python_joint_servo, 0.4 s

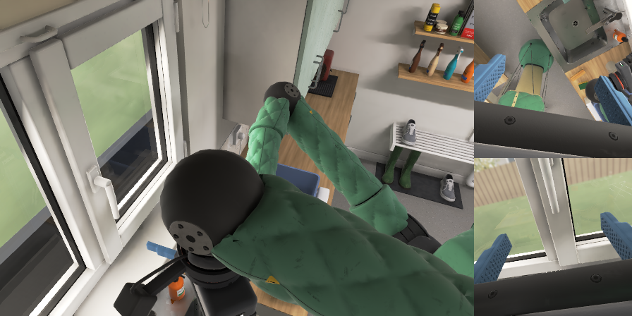R joints -31 125 39 129 -153 99 -74, 725 -439 1596, 73 -69 0, -69 -73 0, 110. L joints 147 4 -120 58 149 -104 47, 735 -94 1839, 0 0 -100, 0 -100 0, 110. Torso joints 903. Camera 806 83 2261, -34 -68 -65, -91 41 5
right.servo_j([-0.536, 2.181, 0.685, 2.251, -2.663, 1.731, -1.293])
right.gripper.move(0.110)
left.servo_j([2.568, 0.065, -2.091, 1.020, 2.600, -1.817, 0.813])
left.gripper.move(0.110)
torso.move(0.903)

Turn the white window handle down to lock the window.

right.servo_j([-0.535, 2.182, 0.685, 2.252, -2.662, 1.732, -1.291])
left.servo_j([2.571, 0.064, -2.090, 1.023, 2.600, -1.817, 0.816])
